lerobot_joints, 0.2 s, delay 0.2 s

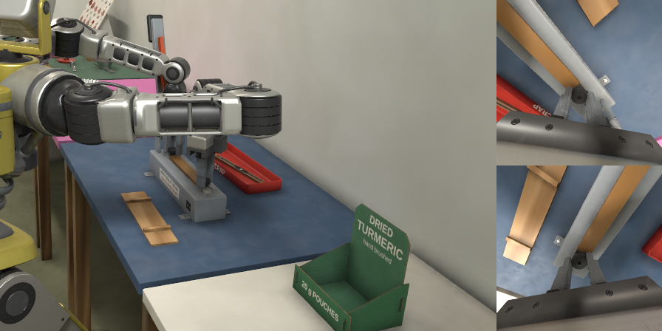R joints 99 56 -103 118 -88 83 -43, 386 -218 86, 0 0 -100, 97 25 0, 27. L joints 100 3 -108 69 106 -78 71, 492 -21 86, 0 0 -100, -15 99 0, 27. Torso joints 333. Base. Camera -693 -1089 640, 77 54 -35, 59 -80 8
{"right_j1.pos": 99.2, "right_j2.pos": 56.2, "right_j3.pos": -103.3, "right_j4.pos": 118.2, "right_j5.pos": -88.4, "right_j6.pos": 82.5, "right_j7.pos": -43.2, "right_grip.pos": 25, "left_j1.pos": 99.9, "left_j2.pos": 3.2, "left_j3.pos": -108.3, "left_j4.pos": 69.2, "left_j5.pos": 105.7, "left_j6.pos": -77.5, "left_j7.pos": 71.3, "left_grip.pos": 25, "t1.pos": 333.0, "forward.pos": 0.0, "left.pos": 0.0, "turn_left.pos": 0.0}

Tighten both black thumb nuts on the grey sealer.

{"right_j1.pos": 99.3, "right_j2.pos": 56.3, "right_j3.pos": -103.0, "right_j4.pos": 118.2, "right_j5.pos": -88.1, "right_j6.pos": 82.8, "right_j7.pos": -53.9, "right_grip.pos": 38, "left_j1.pos": 101.3, "left_j2.pos": 2.8, "left_j3.pos": -110.2, "left_j4.pos": 69.1, "left_j5.pos": 107.8, "left_j6.pos": -76.4, "left_j7.pos": 81.3, "left_grip.pos": 38, "t1.pos": 331.7, "forward.pos": 0.1, "left.pos": 0.0, "turn_left.pos": 0.0}
